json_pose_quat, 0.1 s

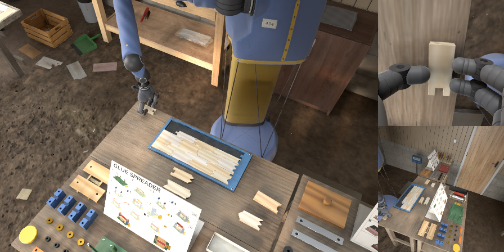R 280 -655 19, 0 0 -100, -89 46 0, 26, tips 0 -25 158, 15 23 160, -15 23 160. Base. Camera 1330 -368 1326, -58 -3 -81, -4 100 -1
{"arm": {"position": [0.280, -0.655, 0.019], "rotation": [0.002, -0.522, 0.853, 0.000], "gripper": 0.026, "thumb": [0.000, -0.025, 0.158], "index": [0.015, 0.023, 0.160], "middle": [-0.015, 0.023, 0.160]}, "base": [0.000, 0.000, 0.000]}

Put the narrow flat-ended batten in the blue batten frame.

{"arm": {"gripper": 0.011, "thumb": [0.000, -0.019, 0.155], "index": [0.015, 0.018, 0.158], "middle": [-0.015, 0.018, 0.158]}}
